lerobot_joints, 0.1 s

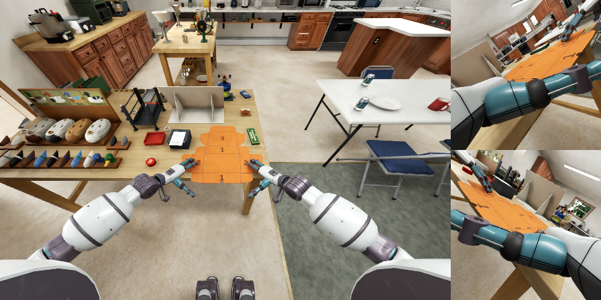R joints 9 47 -32 112 26 -32 15, 539 -197 773, 24 13 -96, 83 48 27, 119, tips 154 11 55, 35 164 134, 6 174 139. L joints 8 49 -29 110 34 -29 8, 547 233 773, 24 -13 -96, -83 49 -27, 119, tips 154 -11 55, 34 -164 134, 5 -173 139. Torso joints 558. Base. Head 0 50. Camera 118 0 1534, 64 0 -77, 0 -100 0
{"right_j1.pos": 9.3, "right_j2.pos": 47.2, "right_j3.pos": -32.3, "right_j4.pos": 112.0, "right_j5.pos": 26.1, "right_j6.pos": -32.1, "right_j7.pos": 15.3, "right_grip.pos": 100, "right_thumb_x.pos": 154.0, "right_thumb_y.pos": 10.7, "right_thumb_z.pos": 55.1, "right_index_x.pos": 34.6, "right_index_y.pos": 163.9, "right_index_z.pos": 133.8, "right_middle_x.pos": 6.1, "right_middle_y.pos": 173.5, "right_middle_z.pos": 138.8, "left_j1.pos": 7.9, "left_j2.pos": 48.9, "left_j3.pos": -29.0, "left_j4.pos": 109.9, "left_j5.pos": 34.0, "left_j6.pos": -29.4, "left_j7.pos": 7.6, "left_grip.pos": 100, "left_thumb_x.pos": 154.2, "left_thumb_y.pos": -10.7, "left_thumb_z.pos": 55.5, "left_index_x.pos": 34.4, "left_index_y.pos": -163.5, "left_index_z.pos": 134.0, "left_middle_x.pos": 4.6, "left_middle_y.pos": -173.0, "left_middle_z.pos": 139.0, "t1.pos": 558.4, "forward.pos": 0.0, "left.pos": 0.0, "turn_left.pos": 0.0, "pan.pos": -0.1, "tilt.pos": 50.0}

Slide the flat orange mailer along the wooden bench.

{"right_j1.pos": 7.9, "right_j2.pos": 47.9, "right_j3.pos": -31.8, "right_j4.pos": 113.1, "right_j5.pos": 25.7, "right_j6.pos": -32.4, "right_j7.pos": 15.7, "right_grip.pos": 100, "right_thumb_x.pos": 154.2, "right_thumb_y.pos": 10.3, "right_thumb_z.pos": 55.3, "right_index_x.pos": 34.5, "right_index_y.pos": 163.5, "right_index_z.pos": 134.1, "right_middle_x.pos": 6.7, "right_middle_y.pos": 165.5, "right_middle_z.pos": 145.3, "left_j1.pos": 6.3, "left_j2.pos": 48.7, "left_j3.pos": -28.2, "left_j4.pos": 111.1, "left_j5.pos": 32.5, "left_j6.pos": -30.3, "left_j7.pos": 8.4, "left_grip.pos": 100, "left_thumb_x.pos": 154.0, "left_thumb_y.pos": -10.4, "left_thumb_z.pos": 55.8, "left_index_x.pos": 34.3, "left_index_y.pos": -162.7, "left_index_z.pos": 134.4, "left_middle_x.pos": 4.0, "left_middle_y.pos": -163.1, "left_middle_z.pos": 147.5, "t1.pos": 558.0, "forward.pos": 0.0, "left.pos": 0.1, "turn_left.pos": 0.0, "pan.pos": -0.1, "tilt.pos": 49.9}
